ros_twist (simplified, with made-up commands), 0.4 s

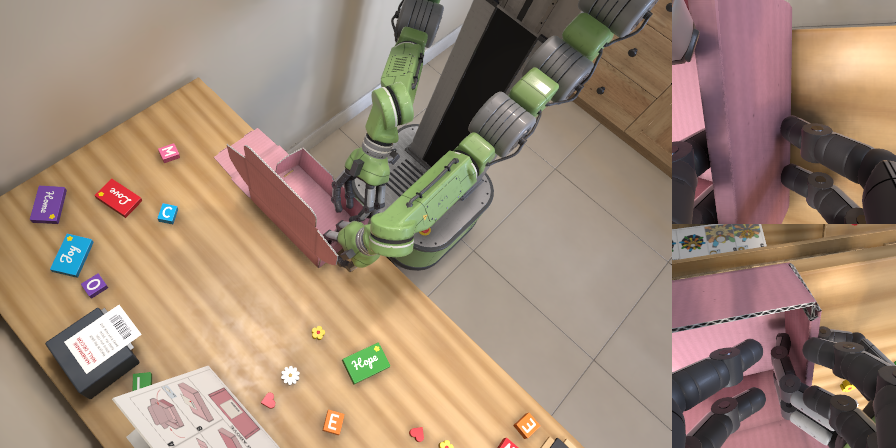R 611 77 91, 46 20 -87, 3 97 24, 25, tips 18 -21 146, 18 20 146, -18 21 147, -18 -21 147. L 668 110 23, -1 -37 -93, 4 93 -37, 6, tips 18 5 145, 18 -18 146, -18 -17 145, -18 5 145. Base. Camera 1129 355 1140, -40 -24 -89, -70 70 13

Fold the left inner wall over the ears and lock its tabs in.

right_twist: {linear: {x: 0.000, y: -0.008, z: -0.022}, angular: {x: 0.00, y: 0.00, z: 0.00}}
right_gripper: {position: 0.012}
right_thumb: {thumb_x: 0.000, thumb_y: 0.000, thumb_z: 0.000}
right_index: {index_x: 0.000, index_y: 0.002, index_z: -0.003}
right_middle: {middle_x: 0.000, middle_y: 0.000, middle_z: 0.000}
right_ring: {ring_x: 0.000, ring_y: 0.000, ring_z: 0.000}
left_twist: {linear: {x: 0.000, y: 0.000, z: 0.000}, angular: {x: 0.00, y: 0.00, z: 0.00}}
left_gripper: {position: 0.000}
left_thumb: {thumb_x: 0.000, thumb_y: 0.000, thumb_z: 0.000}
left_index: {index_x: 0.000, index_y: 0.000, index_z: 0.000}
left_middle: {middle_x: 0.000, middle_y: 0.000, middle_z: 0.000}
left_ring: {ring_x: 0.000, ring_y: 0.000, ring_z: 0.000}
cmd_vel: {linear: {x: 0.000, y: 0.000}, angular: {z: 0.000}}
